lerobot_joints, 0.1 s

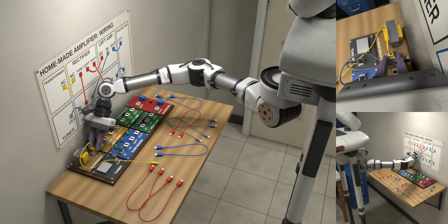R joints 33 84 -96 68 120 -63 -65, 869 144 49, 0 60 -80, 100 0 0, 23. Torso joints 679. Base. Camera 150 935 959, 36 -72 -59, -90 -43 -3
{"j1.pos": 33.1, "j2.pos": 84.3, "j3.pos": -96.3, "j4.pos": 68.0, "j5.pos": 120.1, "j6.pos": -63.3, "j7.pos": -64.7, "grip.pos": 21, "t1.pos": 678.7, "forward.pos": 0.0, "left.pos": 0.0, "turn_left.pos": 0.0}

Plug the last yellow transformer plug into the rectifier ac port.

{"j1.pos": 33.5, "j2.pos": 86.4, "j3.pos": -96.4, "j4.pos": 69.6, "j5.pos": 119.3, "j6.pos": -63.9, "j7.pos": -62.0, "grip.pos": 21, "t1.pos": 678.8, "forward.pos": 0.0, "left.pos": 0.0, "turn_left.pos": 0.0}
